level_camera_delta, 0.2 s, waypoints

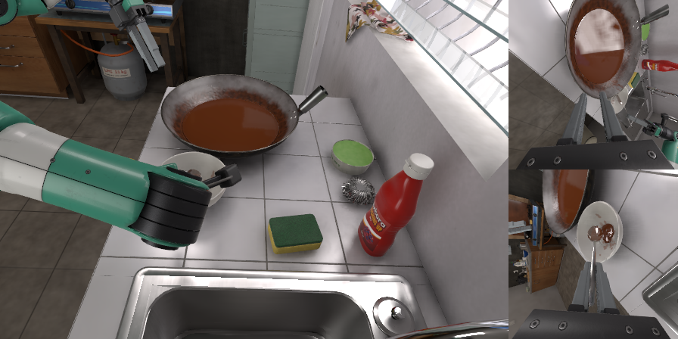R -123 396 342, -26 68 68, 28 73 -62, 9. L -212 340 688, 47 79 -40, 69 -61 -40, 24. Base. Camera 513, 5 70 71, 100 -7 0

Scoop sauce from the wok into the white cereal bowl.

R495503493502479453491 L500500500 B500500500
